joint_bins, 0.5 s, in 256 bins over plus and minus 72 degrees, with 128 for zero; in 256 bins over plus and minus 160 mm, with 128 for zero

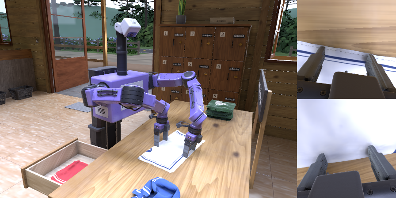R joints 104 8 66 115 -65 -77 125, 320 42 818, 2 0 -100, 1 -100 0, 84. L joints 102 14 59 81 -41 -83 81, 502 42 819, -15 0 -99, 1 -100 0, 83. Torso joints 696. Base. Camera 910 -903 1414, -56 77 -29, 80 60 2

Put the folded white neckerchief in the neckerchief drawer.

127 128 127 127 126 129 127 227 127 127 127 127 128 129 127 224 128 128 128 128
